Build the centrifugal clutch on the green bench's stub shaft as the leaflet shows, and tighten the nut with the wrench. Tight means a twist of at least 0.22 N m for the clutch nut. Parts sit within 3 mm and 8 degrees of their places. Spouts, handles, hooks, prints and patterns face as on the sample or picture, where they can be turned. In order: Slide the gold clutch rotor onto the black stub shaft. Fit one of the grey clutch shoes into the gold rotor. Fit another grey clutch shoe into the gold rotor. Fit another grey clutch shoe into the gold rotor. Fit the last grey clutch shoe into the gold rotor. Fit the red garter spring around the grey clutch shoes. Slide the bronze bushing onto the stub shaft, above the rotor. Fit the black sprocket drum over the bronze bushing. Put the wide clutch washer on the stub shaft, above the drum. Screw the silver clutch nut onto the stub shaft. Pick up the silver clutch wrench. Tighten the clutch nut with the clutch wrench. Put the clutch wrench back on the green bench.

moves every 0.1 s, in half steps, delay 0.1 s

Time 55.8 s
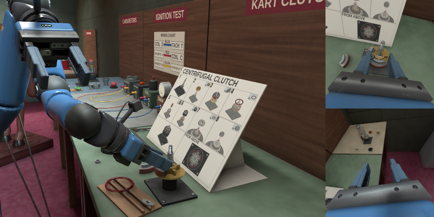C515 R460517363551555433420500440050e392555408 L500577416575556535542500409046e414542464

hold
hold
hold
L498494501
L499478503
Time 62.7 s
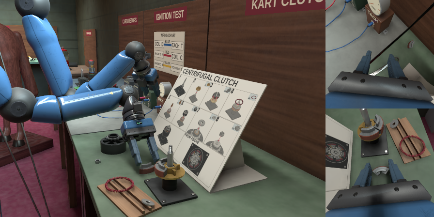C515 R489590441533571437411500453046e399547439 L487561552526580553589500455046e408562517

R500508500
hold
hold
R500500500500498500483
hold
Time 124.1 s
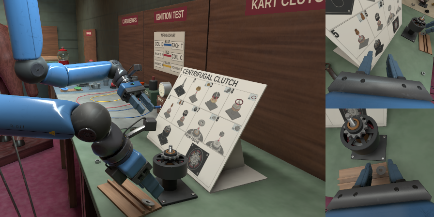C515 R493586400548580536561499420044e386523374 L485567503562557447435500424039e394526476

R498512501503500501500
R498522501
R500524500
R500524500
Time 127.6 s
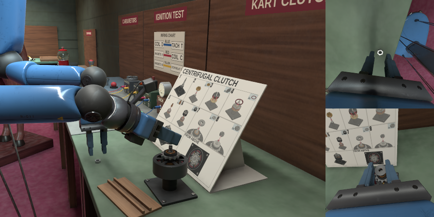C515 R505562420572549549556500417031e385523376 L448590458500600500408501461030e371524482

hold
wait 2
L500502500
hold
hold
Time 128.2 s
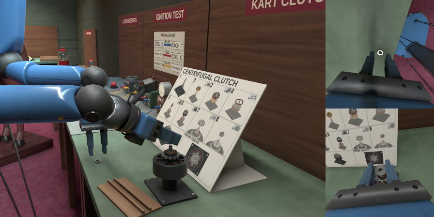C515 R505562420572549549556500417031e385523376 L448590458500600500408500461030e371524481

hold
R500502500 L499498498
R502506499
R502510499 L500500500
R500510500499498498500
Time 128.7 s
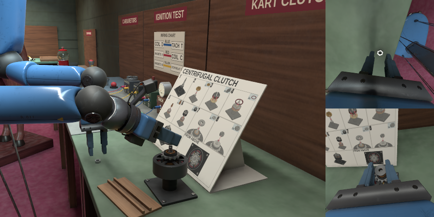C515 R506562420572549549556500417031e385523376 L448590458500600500408500461030e371524481

R500510500
R500510500
R500510500
R498508501
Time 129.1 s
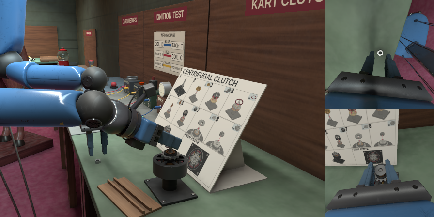C515 R506565420572548549557500418031e386523376 L448590458500600500408500461030e372524481

R498508501
R500510500
R500510500
R500508500
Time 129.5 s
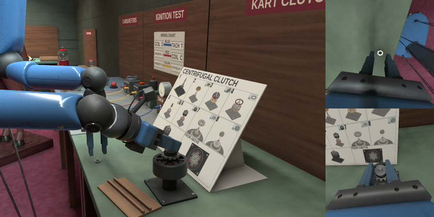C515 R506567420572548549557500418031e386523377 L448590458500600500408500461030e372524481

hold
hold
R500500500500500500513
hold
hold
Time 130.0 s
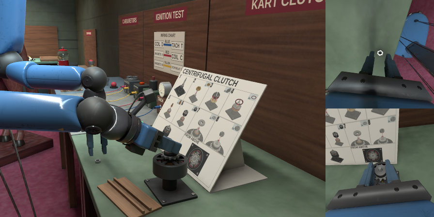C515 R506567420572548550557500418031e386523377 L448590458500600500408500461030e372524481

hold
R500500500
hold
R500496500 L500502500
R500484500 L499510498501502502500
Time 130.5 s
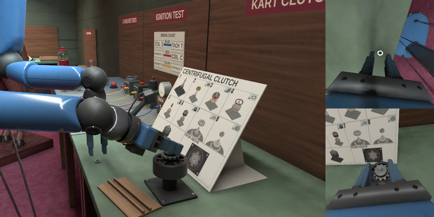C515 R506568420572548550557500418044e386523377 L448590458500600500408500461030e372524481

R497472495 L498520497501504502500
R489462483 L499524498
R478458467 L500522500
R464464447 L500518500
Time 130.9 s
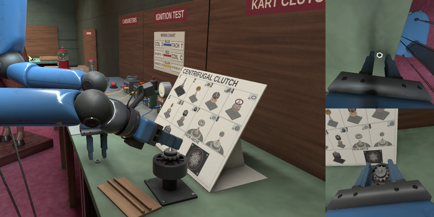C515 R504561417572548549557500418044e382524375 L448595457499600500407500463030e373524481

R456476431 L499514498
R451486424
R452492422
R452498422
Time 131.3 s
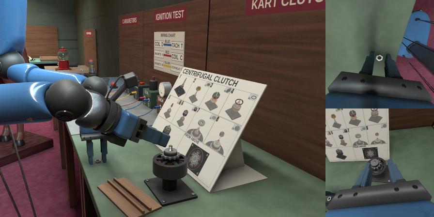C515 R494556402572548549557500418044e370526372 L447597457499600500407500463030e373524481

R454502428
R464508443
R475510459
R485506478
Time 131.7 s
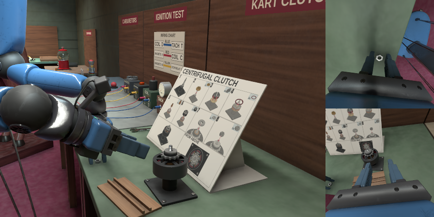C515 R485557387572548550557500418044e363526371 L447597457500600500407500463030e373524481

R496502493
hold
hold
hold
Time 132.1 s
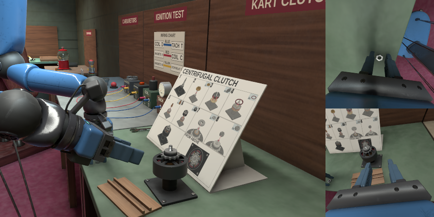C515 R484558386572548550557500418044e363526371 L447597457500600500407500463030e373524481

L500500500500500500483
hold
hold
hold
hold
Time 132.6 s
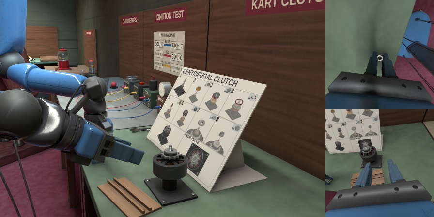C515 R484558386572548550557500418044e363526371 L447597457500600500407500463016e373524481

L502490499
L502474499500500500496
R500500500 L513458491
L533444478
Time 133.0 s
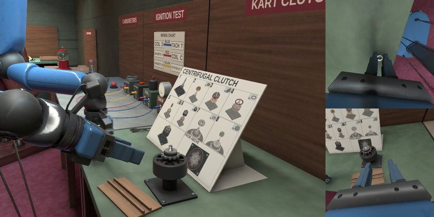C515 R484558386572548550557500418044e363526371 L449592456500600500407500463016e373524481

L554440461500502500500
L568446451
L580450446498502501500
L582452442498502501500
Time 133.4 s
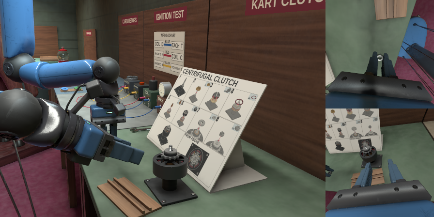C515 R484558386572548549557500418044e363526371 L463580446500600500407500464016e389526476

L582454442500502500500
L582456442500502500500
L582458442500502500500
L581458441
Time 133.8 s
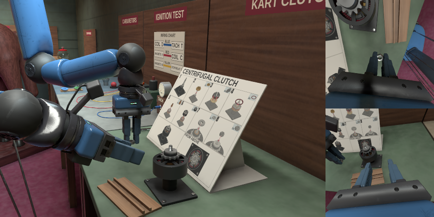C515 R484558386572548549557500418044e363526371 L481570434499600500406499465016e410524467

L583462441499502498500
L582466442
L568476451500502500500
L549490465
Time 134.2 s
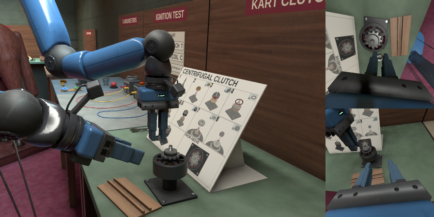C515 R484558386572548549557500418044e363526371 L498563421499600500406499467016e428517457

L528500481
L510500493
hold
hold
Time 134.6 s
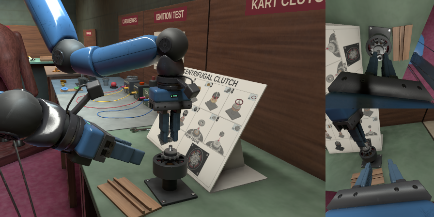C515 R484558386572548550557500418044e363526371 L502563419499600500406499467016e432515455

hold
hold
hold
L503504498
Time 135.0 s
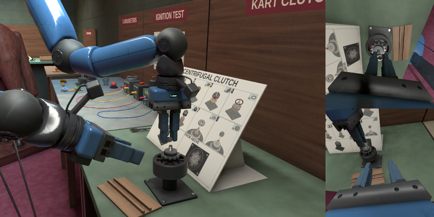C515 R484558386572548550557500418044e363526371 L502563419499600500406499467016e432515455

L506506498
L508506497
L506506498502502499500
L502508499
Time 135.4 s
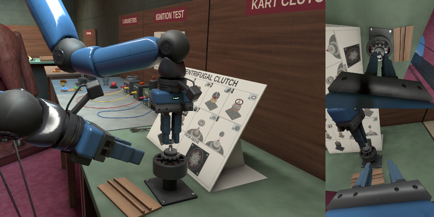C515 R484558386572548550557500418044e363526371 L504565418499600501405500467016e433514454

L500508500500500500500
L500508500
L500508500
L500508500
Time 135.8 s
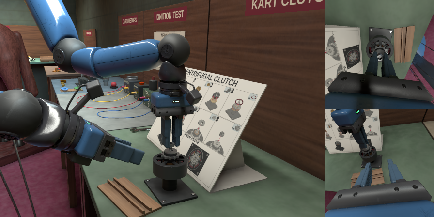C515 R484558386572548550557500418044e363526371 L504567418499600501405500467016e433514454

L500506500
hold
L500500500
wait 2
L500500500500546500500
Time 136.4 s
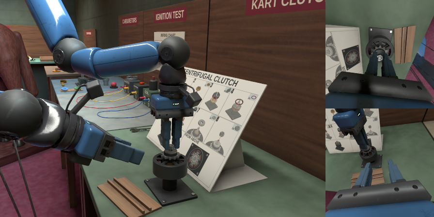C515 R484558386572548550557500418044e363526371 L504568418499600501405500467016e433514454

L500500500500592500500
L500500500498606501500
L500500500498608501500
L500500500498608501500
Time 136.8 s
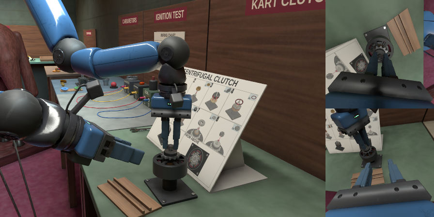C515 R484558386572548550557500418044e363526371 L504568418500600501405499531016e433514454

L500500500499608503500
L500500500499608503500
L500500500498608501500
L500500500500608500500
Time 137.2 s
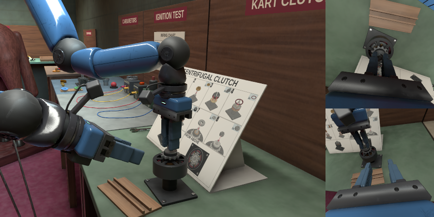C515 R484558386572548550557500418044e363526371 L504568418499600501458499591016e433514454

L500500500500608500500
L500500500498608501500
L500500500499608503500
L502500499499608503500
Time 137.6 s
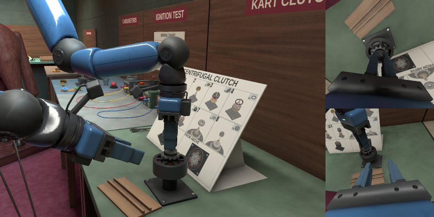C515 R484558386572548550557500418044e363526371 L504568418500600501538499593016e433514454

L502500499498608501500
L500500500498608501500
L500500500498608501500
L500500500498608501500
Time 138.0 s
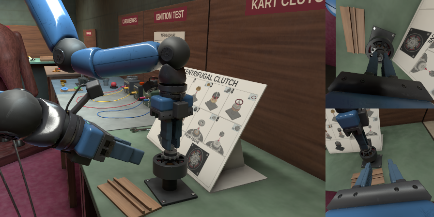C515 R484558386572548550557500418044e363526371 L504568418499600501594500535016e433514454

L500500500498608501500
L500500500498608501500
L500500500499608503500
L500500500499608503500
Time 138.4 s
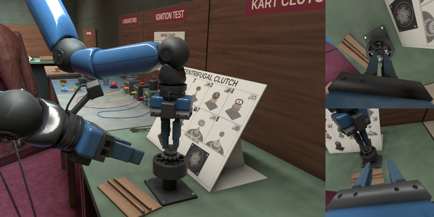C515 R484558386572548550557500418044e363526371 L504568418500600501590501456016e433514454

L500500500498608501500
L500500500498608501500
L500500500498608501500
L500500500498608501500
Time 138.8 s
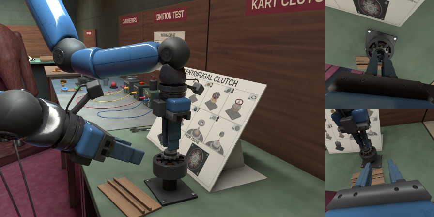C515 R484558386572548550557500418044e363526371 L504568418499600501528501404016e433514454

L500500500498600501500
L500500500498562501500
hold
hold
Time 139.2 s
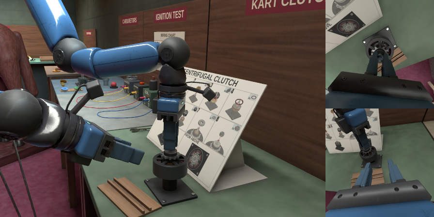C515 R484558386572548550557500418044e363526371 L504568418499600501471501404016e433514454

hold
L500500500500500500512
hold
hold
hold
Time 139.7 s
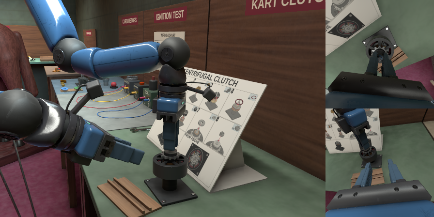C515 R484558386572548550557500418044e363526371 L504568418499600501471501404028e433514454

hold
hold
L500498500500476500500
L500498500500434500500
L500500500502404499500
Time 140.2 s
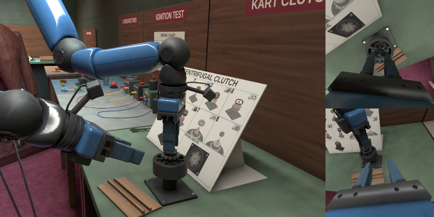C515 R484558386572548550557500418044e363526371 L504568418499600501485501401028e433514454

L500500500502396499500
L500500500502394499500
L500498500502394499500
L499498498502394499500
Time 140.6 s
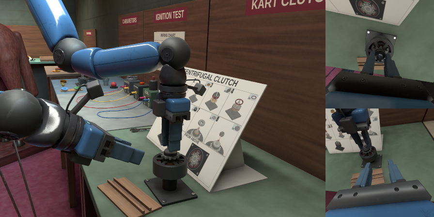C515 R484558386572548550557500418044e363526371 L504568418499600501560501420028e433514454

L499500498499394498500
L500500500499394498500
L499500503502394499500
L498498501502396499500
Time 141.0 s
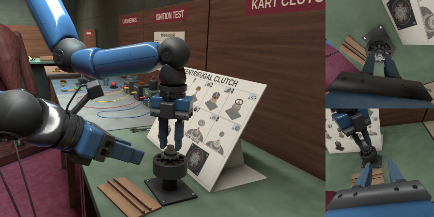C515 R484558386572548550557500418044e363526371 L504568418500600501599501488028e433514454

L500500500500394500500
L500500500500394500500
L500500500502394499500
L500498500502394499500
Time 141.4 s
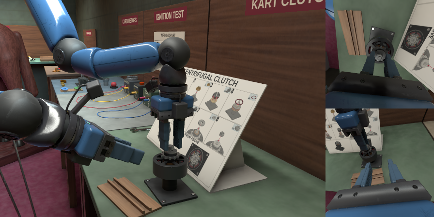C515 R484558386572548550557500418044e363526371 L504568418499600501578500563028e433514454

L500498500500394500500
L500500500500394500500
L500500500502396499500
L500500500501394497500
